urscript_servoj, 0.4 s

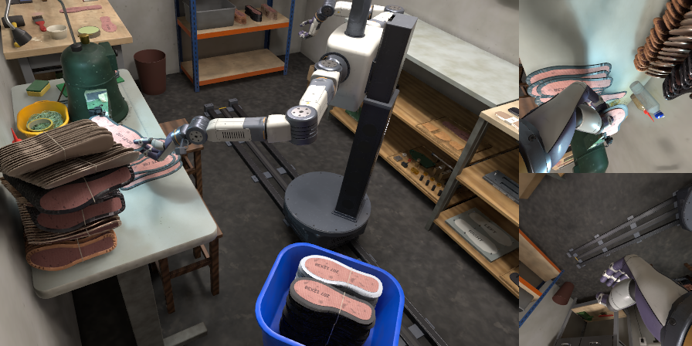R joints 86 106 -87 117 -106 58 30, 460 -566 885, 92 -23 -31, -30 7 -95, 21, tips 15 29 124, 21 64 125, 3 65 125, -12 65 122, -28 67 109. L joints 90 100 -100 81 -89 21 -2, 515 761 904, 95 29 11, -10 -7 99, 0, tips 15 -36 124, 21 -50 126, 4 -52 123, -13 -51 121, -28 -49 109. Torso joints 543. Base. Camera -265 1539 1706, 30 -70 -65, -89 -45 6
servoj([1.5068, 1.8438, -1.5163, 2.0403, -1.8509, 1.0151, 0.5228]) # right
rq_move(200) # right
set_thumb([0.015, 0.029, 0.124]) # right
set_index([0.021, 0.064, 0.125]) # right
set_middle([0.003, 0.065, 0.125]) # right
set_ring([-0.012, 0.065, 0.122]) # right
set_little([-0.028, 0.067, 0.109]) # right
servoj([1.5628, 1.7410, -1.7380, 1.4220, -1.5539, 0.3592, -0.0315]) # left
rq_move(255) # left
set_thumb([0.015, -0.036, 0.124]) # left
set_index([0.021, -0.050, 0.126]) # left
set_middle([0.004, -0.052, 0.123]) # left
set_ring([-0.013, -0.051, 0.121]) # left
set_little([-0.028, -0.049, 0.109]) # left
set_torso([0.543])
set_base([0.000, 0.000, 0.0000])

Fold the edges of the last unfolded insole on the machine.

rq_move(199) # right
set_index([0.021, 0.065, 0.125]) # right
set_middle([0.003, 0.064, 0.125]) # right
servoj([1.6270, 1.7145, -1.7933, 1.3124, -1.2112, 0.3941, -0.4230]) # left
rq_move(254) # left
set_thumb([0.016, -0.051, 0.119]) # left
set_index([0.020, -0.041, 0.122]) # left
set_middle([0.004, -0.051, 0.123]) # left
set_ring([-0.012, -0.051, 0.121]) # left
set_base([0.000, 0.000, 0.0001])
